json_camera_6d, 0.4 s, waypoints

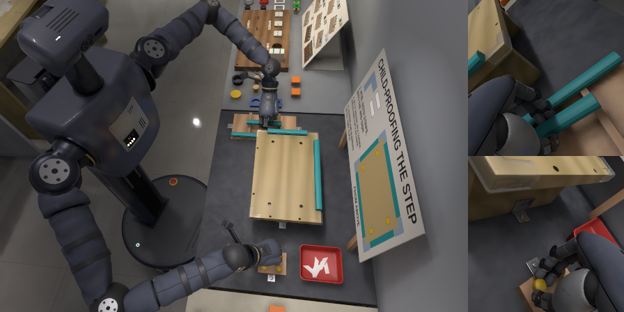R 105 320 981, 7 53 85, 92 -37 15, 10, tips 15 32 124, 23 58 125, 6 57 125, -10 42 58, -21 41 53. L 124 -138 1238, 8 53 84, 14 -84 52, 15, tips 14 -32 123, 23 -62 125, 6 -62 124, -10 -41 57, -21 -41 52. Base. Camera 1035, -7 -53 -85
{"right": {"position": [0.105, 0.320, 0.981], "rotation": [-0.395, -0.764, 0.509, 0.916, -0.371, 0.155], "gripper": 0.010, "thumb": [0.015, 0.032, 0.124], "index": [0.023, 0.058, 0.125], "middle": [0.006, 0.057, 0.125], "ring": [-0.010, 0.042, 0.058], "little": [-0.021, 0.041, 0.053]}, "left": {"position": [0.124, -0.138, 1.238], "rotation": [-0.987, -0.081, 0.142, 0.144, -0.842, 0.519], "gripper": 0.015, "thumb": [0.014, -0.032, 0.123], "index": [0.023, -0.062, 0.125], "middle": [0.006, -0.062, 0.124], "ring": [-0.010, -0.041, 0.057], "little": [-0.021, -0.041, 0.052]}, "base": [0.000, 0.000, 0.000]}

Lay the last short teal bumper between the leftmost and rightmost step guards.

{"right": {"position": [0.105, 0.324, 0.985], "rotation": [-0.396, -0.764, 0.509, 0.916, -0.371, 0.155], "gripper": 0.000, "thumb": [0.015, 0.041, 0.122], "index": [0.022, 0.054, 0.124], "middle": [0.006, 0.053, 0.123], "ring": [-0.010, 0.042, 0.058], "little": [-0.021, 0.041, 0.053]}, "left": {"position": [0.139, -0.187, 1.144], "rotation": [-0.921, -0.185, 0.342, 0.330, -0.836, 0.437], "gripper": 0.000, "thumb": [0.016, -0.049, 0.118], "index": [0.022, -0.053, 0.122], "middle": [0.005, -0.055, 0.121], "ring": [-0.010, -0.043, 0.056], "little": [-0.021, -0.042, 0.051]}, "base": [0.000, 0.000, 0.000]}
